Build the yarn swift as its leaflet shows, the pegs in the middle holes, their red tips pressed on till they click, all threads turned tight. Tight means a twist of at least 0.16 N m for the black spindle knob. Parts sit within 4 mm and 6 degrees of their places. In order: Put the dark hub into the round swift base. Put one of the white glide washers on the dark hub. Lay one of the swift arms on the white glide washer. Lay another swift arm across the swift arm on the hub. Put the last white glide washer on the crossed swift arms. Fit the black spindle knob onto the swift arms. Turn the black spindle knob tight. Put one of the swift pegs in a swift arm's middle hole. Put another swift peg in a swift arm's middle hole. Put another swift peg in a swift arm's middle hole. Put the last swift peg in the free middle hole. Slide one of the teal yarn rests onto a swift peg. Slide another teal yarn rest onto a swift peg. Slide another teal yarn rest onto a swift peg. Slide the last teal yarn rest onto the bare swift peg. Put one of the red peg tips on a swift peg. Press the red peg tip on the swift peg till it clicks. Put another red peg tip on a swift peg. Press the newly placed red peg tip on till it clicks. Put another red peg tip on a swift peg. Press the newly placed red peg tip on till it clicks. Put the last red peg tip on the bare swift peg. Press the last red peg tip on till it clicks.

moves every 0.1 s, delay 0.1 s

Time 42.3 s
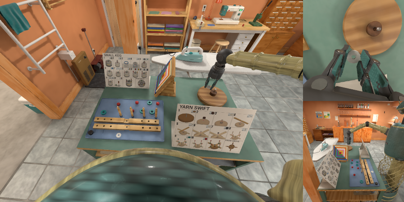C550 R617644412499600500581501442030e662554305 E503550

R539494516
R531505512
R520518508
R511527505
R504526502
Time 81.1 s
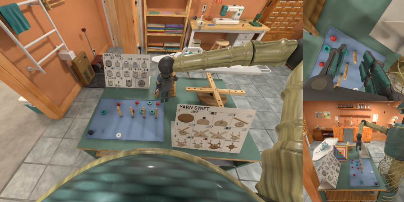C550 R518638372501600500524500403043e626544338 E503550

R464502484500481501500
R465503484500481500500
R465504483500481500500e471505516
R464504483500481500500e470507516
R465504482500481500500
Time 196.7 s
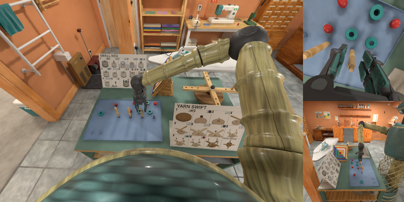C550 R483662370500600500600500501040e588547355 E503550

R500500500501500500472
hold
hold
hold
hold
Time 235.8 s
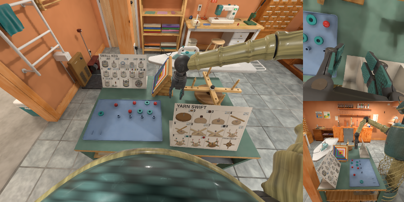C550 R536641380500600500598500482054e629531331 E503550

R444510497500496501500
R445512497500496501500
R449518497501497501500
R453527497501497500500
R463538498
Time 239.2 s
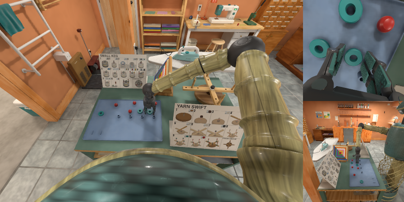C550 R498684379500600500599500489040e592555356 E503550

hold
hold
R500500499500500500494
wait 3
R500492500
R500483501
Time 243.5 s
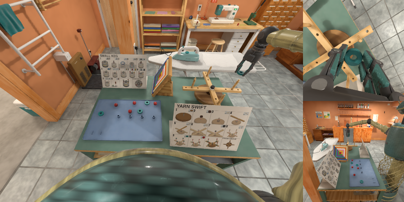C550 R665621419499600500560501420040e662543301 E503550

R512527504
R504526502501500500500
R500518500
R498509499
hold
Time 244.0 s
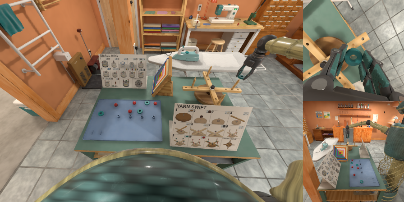C550 R670632420499600500559501419040e662548303 E503550

hold
hold
hold
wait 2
R498498499
hold
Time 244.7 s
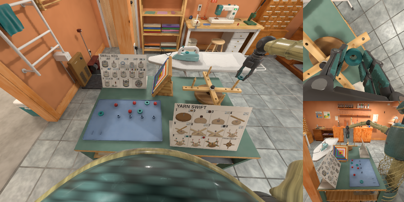C550 R670632420499600500559501419040e662547303 E503550

hold
hold
R499505499
R498511499
R498514499
R499515500
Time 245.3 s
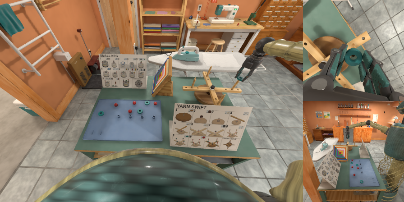C550 R670636420499600500559501419040e662549303 E503550

R499518500
R499523499
R499529500
R499533500
R499533500
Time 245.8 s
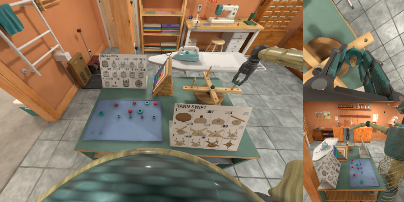C550 R670648420499600500559500419040e662555306 E503550

R499528499
R499520499
R499512499
R499505500
hold
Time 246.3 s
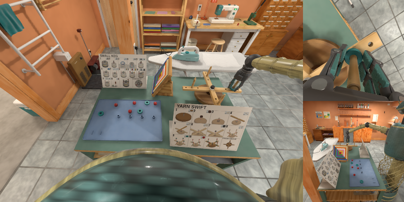C550 R670660420499600500559501419039e661559308 E503550

hold
hold
R499499499500500500514
hold
hold
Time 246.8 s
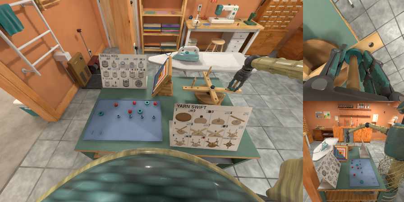C550 R670661420499600500559501419039e661559308 E503550

hold
hold
hold
hold
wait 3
R499491500
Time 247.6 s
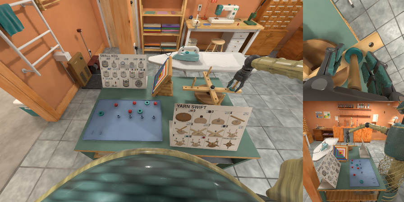C550 R670661420499600500559501419054e661559308 E503550

R498482500
R494471498
R488464494
R477464489500499500500
R466470485500497500500
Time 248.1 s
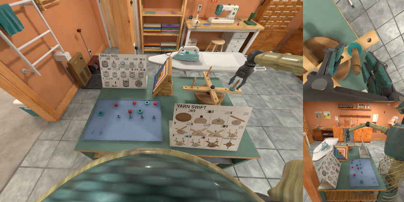C550 R666648418499600501559501419054e663552302 E503550

R457482481499495500500
R452493479499494500500
R449500478499494500500
R448502478500494500500
R447504479500493500500
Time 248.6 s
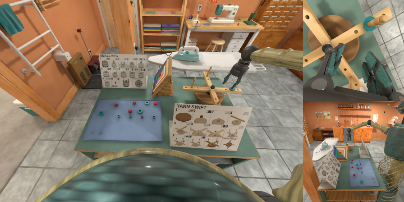C550 R642642408500600500566500425054e666546296 E503550

R447503480499493501500
R447503482499493501500
R447503483499493501500
R446504484500493501500
R446503485500493501500
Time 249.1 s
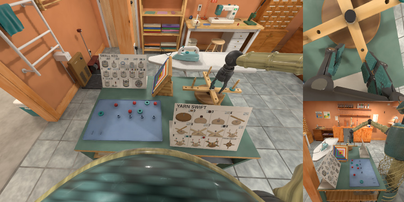C550 R614644398500600500575500434054e664542298 E503550

R446503486500492500500
R446503487500492500500
R446503488499492501500
R445503489499492501500
R446503491500492500500
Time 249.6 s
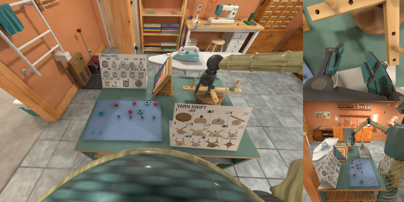C550 R586645391500600500584500446054e655538309 E503550

R445503491500492500500
R445503492500492501500
R445503494500493501500
R445503495500493500500
R445503495500492500500
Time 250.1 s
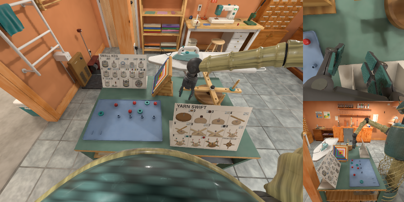C550 R556647387500600500591500458054e639535324 E503550

R445503495500492501500
R446503495500493501500
R446503495500493501500
R445503495500493500500
R445503495500493500500
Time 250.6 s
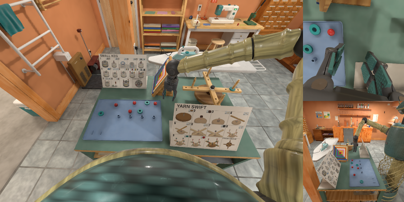C550 R527649385500600500596500472054e619534339 E503550

R445503495500493500500
R445503495500493501500
R445504495500493501500
R447508495500494500500
R449514495500495500500
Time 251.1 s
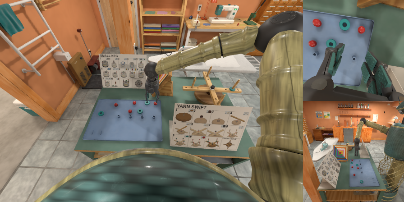C550 R497651382500600500599500484054e595537350 E503550

R456525496501496501500
R465535497501497501500
R479540498
R490539499
R498530500
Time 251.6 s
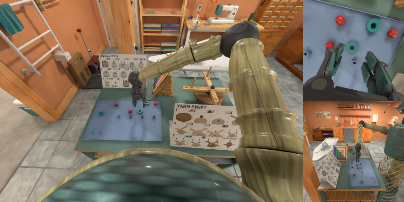C550 R479668381501600500599499490054e578549358 E503550

R500520499
R500510499
hold
hold
hold
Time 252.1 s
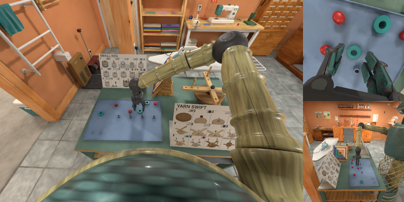C550 R478675380500600500599500489054e577552358 E503550

hold
hold
R501500500
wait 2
R500500500
hold
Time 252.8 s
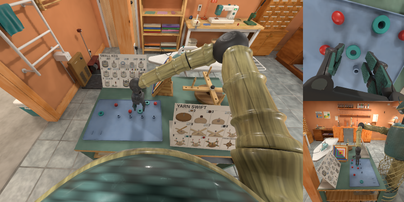C550 R479675381500600500599500489054e577552358 E503550

R500501500
R500505500
R500510499
R500514499
R500515500
R500514500
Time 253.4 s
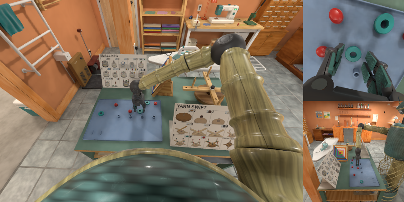C550 R479681380500600500599500489054e576556359 E503550

R500511500
R500506500
hold
hold
R500500499500500500478
hold
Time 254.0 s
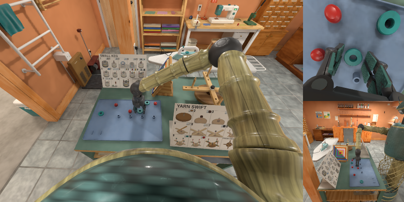C550 R479684381500600500599500489054e575558360 E503550

hold
hold
hold
hold
R499492500500500500492
R500483501
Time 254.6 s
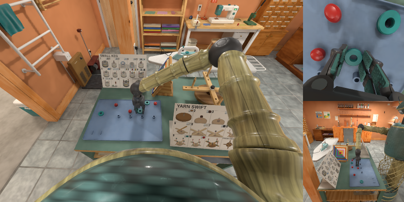C550 R479684380500600500599500489039e575557359 E503550

R503471501
R507463500
R515456500
R523455500499501500500
R532459501499502500500
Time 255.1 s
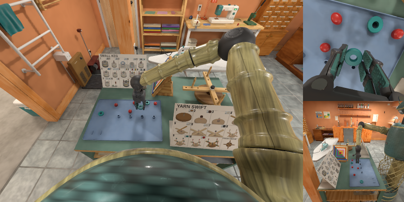C550 R484665381500600501599500489039e585544355 E503550

R540465501500503500500
R546470502500503499500
R547474501499503499500
R548475501499503500500
R549476502500503500500
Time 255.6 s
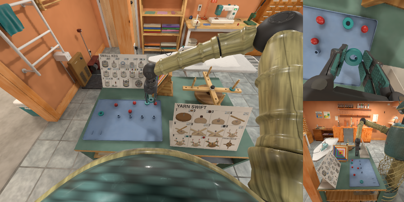C550 R506648381500600500599500484039e609533344 E503550

R549476502500503499500
R548476502499504499500
R547477504499504500500
R548478507500504500500
R549479510500504499500
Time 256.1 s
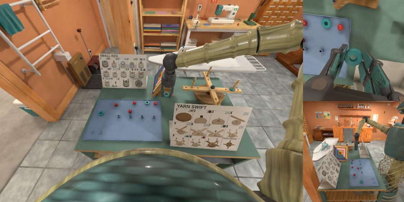C550 R532635383499600500597501478039e631528328 E503550

R548480514499504499500
R546482519500503499500
R545484523500503499500
R544487527500504499500
R542488531500504500500
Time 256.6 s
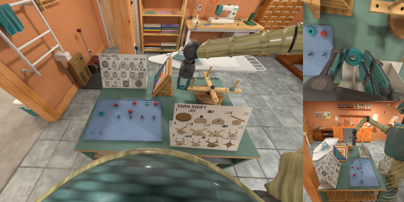C550 R558625392499600500596501471039e644529317 E503550

R540491535500503500500
R537493538500503499500
R535495541501503499500
R531497541501503499500
R527501540501503499500
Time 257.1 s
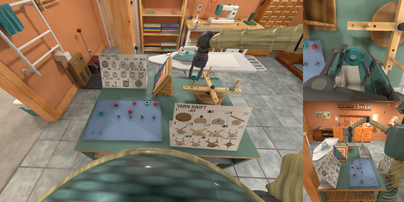C550 R579621412499600500594501466039e645532318 E503550

R521506536501502499500
R515515526
R508522515501501500500
R503523506
R500518502
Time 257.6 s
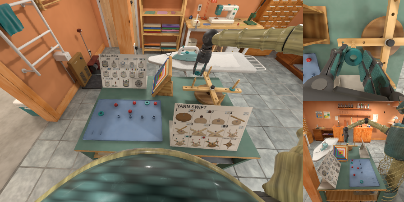C550 R588628426499600500593501463039e642538323 E503550

R498510500
hold
hold
hold
hold
